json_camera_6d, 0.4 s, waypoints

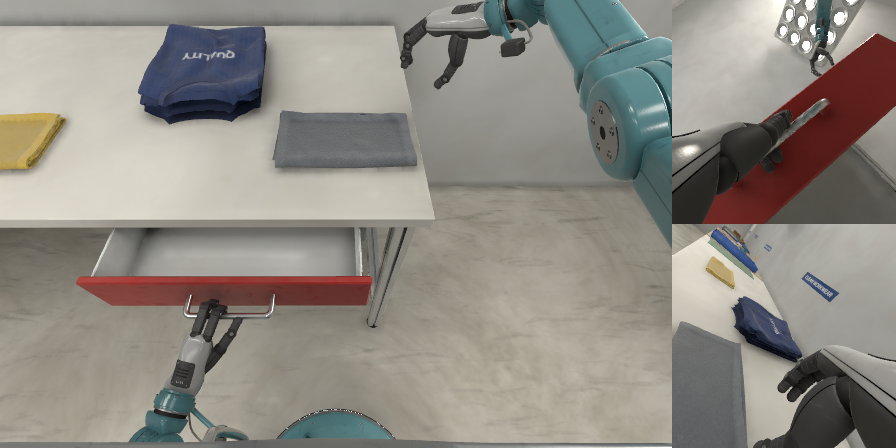R 164 -287 600, -21 42 88, -80 -60 9, 57, tips 15 11 124, 21 83 126, 4 83 126. L -224 195 638, 18 -38 91, -11 91 40, 0, tips 65 -95 80, 23 -81 105, 4 -84 111. Base. Head 0 56. Camera 1299, 0 -56 -83
{"right": {"position": [0.164, -0.287, 0.600], "rotation": [-0.569, 0.683, -0.458, -0.795, -0.599, 0.094], "gripper": 0.057, "thumb": [0.015, 0.011, 0.124], "index": [0.021, 0.083, 0.126], "middle": [0.004, 0.083, 0.126]}, "left": {"position": [-0.224, 0.195, 0.638], "rotation": [0.976, 0.177, -0.124, -0.113, 0.908, 0.404], "gripper": 0.000, "thumb": [0.065, -0.095, 0.080], "index": [0.023, -0.081, 0.105], "middle": [0.004, -0.084, 0.111]}, "base": [0.000, 0.000, 0.000], "head": [0.001, 0.978]}

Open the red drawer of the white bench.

{"right": {"position": [0.163, -0.286, 0.601], "rotation": [-0.582, 0.676, -0.451, -0.786, -0.609, 0.101], "gripper": 0.056, "thumb": [0.015, 0.011, 0.124], "index": [0.021, 0.082, 0.126], "middle": [0.004, 0.083, 0.126]}, "left": {"position": [-0.223, 0.220, 0.623], "rotation": [0.974, 0.188, -0.124, -0.122, 0.903, 0.412], "gripper": 0.000, "thumb": [0.064, -0.096, 0.080], "index": [0.024, -0.076, 0.104], "middle": [0.004, -0.084, 0.111]}, "base": [0.000, 0.000, 0.000], "head": [0.001, 0.977]}
